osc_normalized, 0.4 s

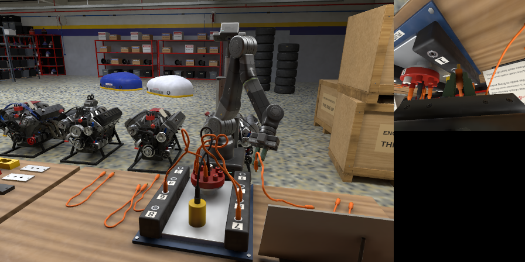R 457 195 155, 60 -24 -76, 39 92 2, 14. Base. Camera 1448 170 577, -93 -21 -29, -22 98 1

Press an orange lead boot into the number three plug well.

[0.303, -0.242, -0.092, -0.075, -0.141, 0.018, 0.99, 0.000, 0.000, 0.000]
